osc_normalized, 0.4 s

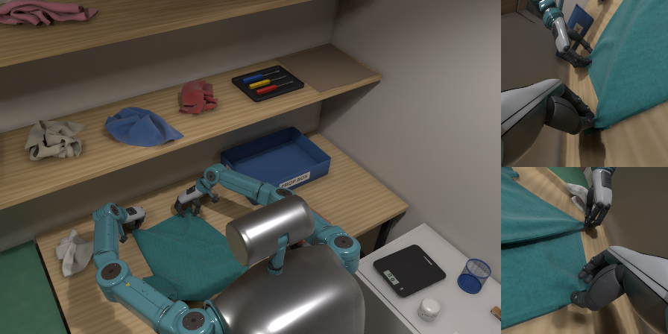R 691 -23 16, 0 1 -100, 50 87 1, 28, tips 16 26 124, 21 68 125, 5 69 125. L 723 182 28, 30 0 -96, -28 96 -9, 0, tips 14 -39 124, 21 -50 125, 6 -50 125. Base. Camera -444 472 1311, 63 -43 -65, -53 -84 4

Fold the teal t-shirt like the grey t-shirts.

[0.019, -0.077, -0.003, -0.002, 0.002, -0.077, 0.69, -0.003, 0.034, -0.006, 0.000, -0.035, -0.010, 0.004, -0.024, -0.009, 0.000, 0.000, 0.000, 0.000, 0.000, 0.000, 1.00, 0.000, 0.000, 0.000, 0.000, 0.000, 0.000, 0.000, 0.000, 0.000, 0.000, 0.000, 0.000]
